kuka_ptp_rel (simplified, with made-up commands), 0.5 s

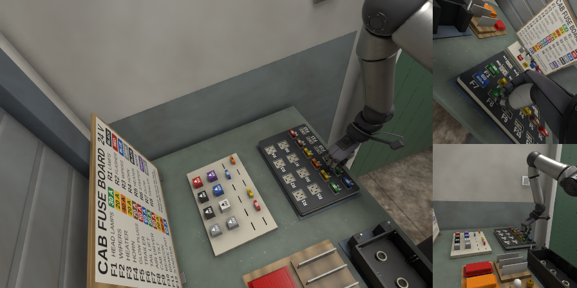R joints 146 47 -65 136 -73 55 -6, 199 -361 56, 2 2 -100, 100 6 2, 1, tips 13 30 104, 13 51 105, 6 36 62, -8 34 55. Torso joints 825. Base. Camera 563 -60 737, -7 -64 -77, -93 33 -19

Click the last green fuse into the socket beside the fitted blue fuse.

PTP_REL {A1 0.00, A2 -0.02, A3 0.00, A4 0.06, A5 0.04, A6 0.02, A7 -0.06}
GRIP(0.0)
SET_thumb({thumb_x 2.9, thumb_y 22.1, thumb_z -10.4})
SET_index({index_x 3.7, index_y -22.2, index_z -10.7})
SET_middle({middle_x 0.0, middle_y 0.0, middle_z -3.1})
SET_ring({ring_x 0.0, ring_y 0.0, ring_z -3.1})
